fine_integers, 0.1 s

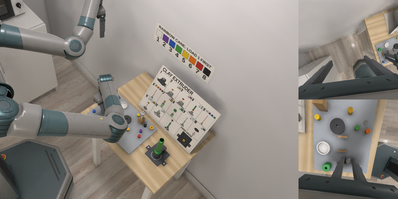R 558 -47 26, 0 0 -100, -98 -19 0, 30. L 675 309 310, 0 0 -100, 0 -100 0, 128. Base. Camera 146 -857 1434, 39 44 -81, 85 -51 13
55842,-4735,2641,24226,-19964,69,2951,67531,30853,31000,-31407,-2,31,12800,0,0,0

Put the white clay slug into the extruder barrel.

55843,-4735,2635,24229,-19968,72,1451,67535,30840,30999,-31410,0,17,12800,1,-1,-1
